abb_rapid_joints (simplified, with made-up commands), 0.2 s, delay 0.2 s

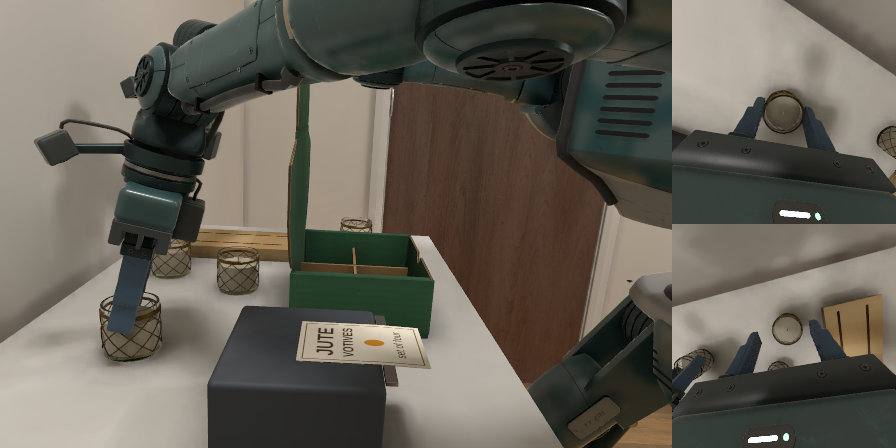R joints 95 11 -99 55 -92 76 -134, 644 -77 99, 27 0 -96, -1 -100 0, 68. L joints 94 23 -105 72 -95 72 -115, 608 139 47, 25 6 -97, 24 -97 0, 53. Torso joints 313. Base. Camera 418 572 243, -1 -97 -24, -100 -1 5
T_ROB_R: MoveAbsJ [95.3,10.9,-98.7,54.9,-92.2,75.7,-134.2], v10, fine, tool0;
T_ROB_R: g_MoveTo 67.8;
T_ROB_L: MoveAbsJ [94.5,22.7,-105.2,71.7,-95.4,71.7,-114.8], v10, fine, tool0;
T_ROB_L: g_MoveTo 52.5;
Set_torso [312.7];
Set_base [0.0,0.0,0.0];

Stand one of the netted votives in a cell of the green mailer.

T_ROB_R: MoveAbsJ [95.4,11.1,-98.7,55.5,-92.4,75.5,-133.8], v20, fine, tool0;
T_ROB_L: MoveAbsJ [98.5,24.1,-103.4,73.8,-93.1,75.9,-115.4], v300, fine, tool0;
T_ROB_L: g_MoveTo 50.5;
Set_base [0.1,0.0,0.0];
